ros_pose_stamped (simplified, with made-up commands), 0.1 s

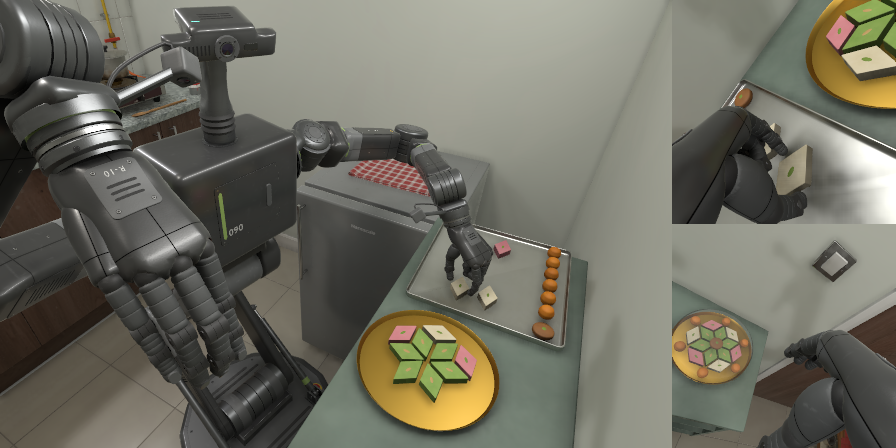R 423 -320 398, 0 0 -100, 100 0 0, 96, tips 15 -12 123, 21 106 124, 4 106 125, -13 107 122, -28 104 102. L 449 286 28, 0 0 -100, -97 24 0, 28, tips 15 -17 124, 15 -76 126, 6 -43 74, -10 -40 66, -21 -39 59. Base. Camera 669 -420 655, -53 63 -57, 76 66 2
right_pose: {position: {x: 0.4234, y: -0.3202, z: 0.3985}, orientation: {x: 0.708, y: 0.707, z: -0.001, w: 0.001}}
right_gripper: {position: 0.0960}
right_thumb: {thumb_x: 0.0149, thumb_y: -0.0120, thumb_z: 0.1231}
right_index: {index_x: 0.0211, index_y: 0.1056, index_z: 0.1242}
right_middle: {middle_x: 0.0039, middle_y: 0.1063, middle_z: 0.1253}
right_ring: {ring_x: -0.0126, ring_y: 0.1067, ring_z: 0.1216}
right_little: {little_x: -0.0282, little_y: 0.1043, little_z: 0.1022}
left_pose: {position: {x: 0.4492, y: 0.2856, z: 0.0282}, orientation: {x: 0.615, y: -0.789, z: -0.002, w: 0.002}}
left_gripper: {position: 0.0276}
left_thumb: {thumb_x: 0.0151, thumb_y: -0.0172, thumb_z: 0.1245}
left_index: {index_x: 0.0150, index_y: -0.0762, index_z: 0.1259}
left_middle: {middle_x: 0.0065, middle_y: -0.0434, middle_z: 0.0745}
left_ring: {ring_x: -0.0101, ring_y: -0.0400, ring_z: 0.0661}
left_little: {little_x: -0.0212, little_y: -0.0387, little_z: 0.0593}
base: {forward: 0.0000, left: 0.0000, turn_left: 0.000}

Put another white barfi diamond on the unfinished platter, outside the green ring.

right_pose: {position: {x: 0.4233, y: -0.3203, z: 0.3985}, orientation: {x: 0.708, y: 0.707, z: -0.001, w: 0.001}}
left_pose: {position: {x: 0.4485, y: 0.2851, z: 0.0212}, orientation: {x: 0.615, y: -0.788, z: -0.001, w: 0.001}}
left_gripper: {position: 0.0197}
left_thumb: {thumb_x: 0.0151, thumb_y: -0.0218, thumb_z: 0.1245}
left_index: {index_x: 0.0150, index_y: -0.0698, index_z: 0.1259}
left_middle: {middle_x: 0.0062, middle_y: -0.0434, middle_z: 0.0740}
left_ring: {ring_x: -0.0101, ring_y: -0.0400, ring_z: 0.0659}
left_little: {little_x: -0.0217, little_y: -0.0394, little_z: 0.0593}
